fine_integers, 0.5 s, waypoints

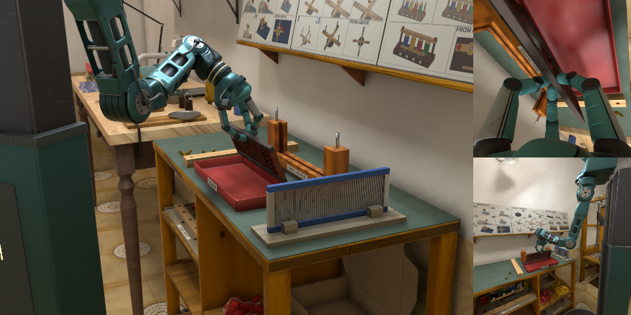R 479 -122 138, 29 -23 -93, 19 97 -18, 11, tips 0 -13 149, 15 9 152, -10 6 150. Base. Camera -702 -752 481, 83 47 -29, 48 -87 -3
47861,-12184,13796,2279,27999,-3019,1139,0,-1260,14942,1548,894,15234,-998,576,14969,0,0,0

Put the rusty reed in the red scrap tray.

47861,-12184,10796,2282,28059,-3013,0,0,-942,14805,221,178,14538,-279,154,14596,-5,0,-7
